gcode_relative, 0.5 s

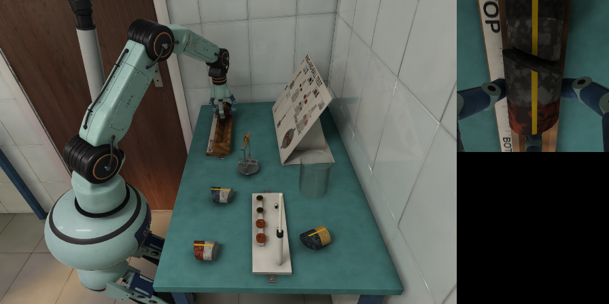R 289 480 889, -1 0 -100, 87 -50 0, 42, tips 0 -33 146, 29 18 147, -16 11 143. Base. Camera 440 -637 1545, -10 79 -61, 99 6 -9

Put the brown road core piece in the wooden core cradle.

G91 G1 X-0.2 Y6.7 Z-20.0 A0.0 B0.0 C0.0 S28.3
M100 (thumb) 0.0 -18.0 6.6
M100 (index) 17.5 20.2 11.3
M100 (middle) -4.4 4.0 2.7
